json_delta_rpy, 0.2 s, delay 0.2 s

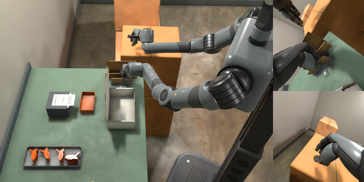R 699 -303 136, 32 0 -95, 45 -88 16, 15, tips 17 31 123, 25 62 125, 6 62 124, -13 40 66. L 636 -87 46, 28 15 -95, -47 88 0, 0, tips 17 -40 124, 24 -55 125, 6 -55 125, -13 -40 64. Base. Camera 83 944 1332, 27 -58 -77, -89 -45 3

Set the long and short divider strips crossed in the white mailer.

{"right": {"position": {"x": -10.0, "y": 15.5, "z": -0.8}, "rotation": {"roll": 0.3, "pitch": -0.4, "yaw": 0.7}, "grip": 0.12, "thumb": {"thumb_x": 0.0, "thumb_y": 1.6, "thumb_z": 0.0}, "index": {"index_x": 0.1, "index_y": -1.0, "index_z": 0.0}, "middle": {"middle_x": 0.0, "middle_y": -1.1, "middle_z": 0.0}}, "left": {"position": {"x": -6.2, "y": 6.8, "z": 21.9}, "rotation": {"roll": -0.1, "pitch": -0.3, "yaw": 0.2}, "ring": {"ring_x": 0.0, "ring_y": 0.0, "ring_z": -1.3}}}
